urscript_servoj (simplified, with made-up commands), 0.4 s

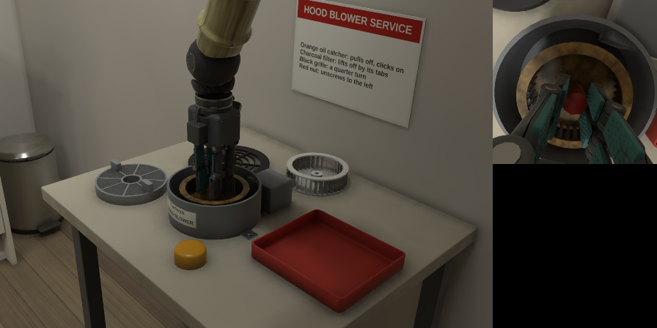R joints 106 21 28 99 104 34 73, 718 -173 65, 0 0 -100, -21 -98 0, 24. Torso joints 797. Camera 3 -684 532, 76 47 -44, 54 -84 2
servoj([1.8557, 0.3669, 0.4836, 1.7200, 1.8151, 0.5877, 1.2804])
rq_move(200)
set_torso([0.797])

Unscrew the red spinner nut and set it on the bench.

servoj([1.8255, 0.4314, 0.5610, 1.7248, 1.7412, 0.6576, 0.4508])
rq_move(222)
